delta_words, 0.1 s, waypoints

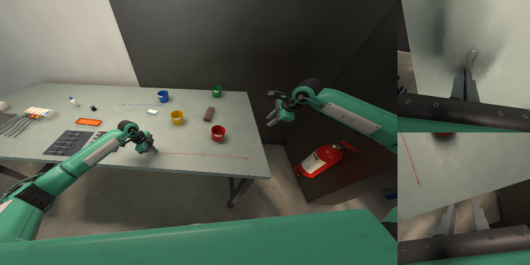R 351 450 477, -14 95 29, 16 -27 95, 30. L -249 639 421, 36 93 1, -3 0 100, 3. Base. Camera 1514, 0 75 66, 100 0 0

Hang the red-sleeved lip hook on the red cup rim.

R left 1 tipright 1 L up 5 tipaway 0 open 1 B500500500
